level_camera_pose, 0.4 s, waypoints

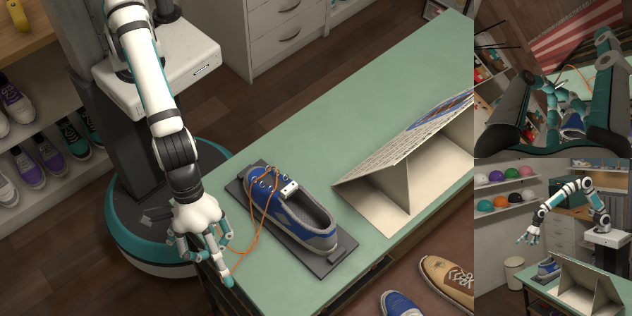R -139 963 446, 15 90 -42, 70 20 69, 2, tips 0 -8 134, 94 -30 143, 7 8 134, -6 7 134, -100 -32 140. Base. Camera 1114, -7 81 58, 100 8 0
R465741361515590458570520569002t500500500i500500500m500500500r500500500l500500500 B500500500

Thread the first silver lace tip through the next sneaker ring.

R469741366515591462576515564000t500505496m496495496r503497497l498499498
